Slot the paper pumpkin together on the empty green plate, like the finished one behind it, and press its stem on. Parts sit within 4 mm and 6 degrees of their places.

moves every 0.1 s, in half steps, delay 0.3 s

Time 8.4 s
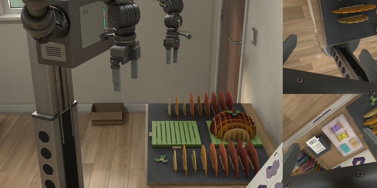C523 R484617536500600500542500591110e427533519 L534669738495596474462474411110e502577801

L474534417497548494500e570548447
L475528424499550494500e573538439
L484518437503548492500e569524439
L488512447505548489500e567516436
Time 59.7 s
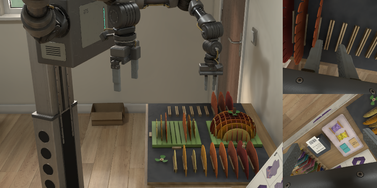C523 R484617536500600500541500591110e427533519 L581688697500600500400499502026e553582738

L502516500
hold
hold
hold
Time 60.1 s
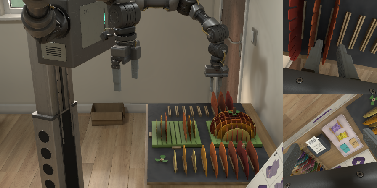C523 R485617536500600500541500591110e427533519 L587694703500600500400500502026e553588739

L500516502500500500490
L500530502
L498538500
L498536498
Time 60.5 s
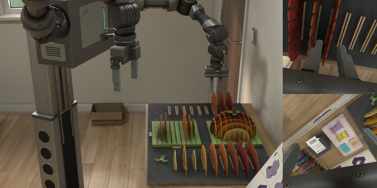C523 R484617536500600500541500591110e427533519 L587694703500600500400500502026e553588739

L498524498
hold
L500500500
L500500500500500500484
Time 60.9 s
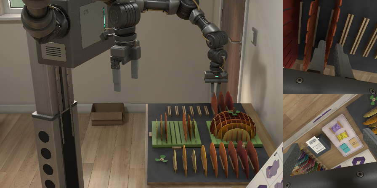C523 R485617536500600500541500591110e427533519 L587701703500600500400500502016e553593737

hold
hold
hold
hold
hold
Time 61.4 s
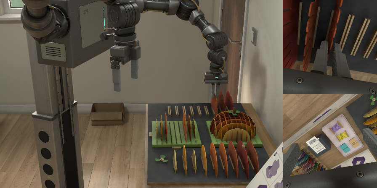C523 R484617536500600500541500591110e427533519 L587702703500600500400500502002e553594737

L498482500
L498462500
L500432500
L500408500e496438521
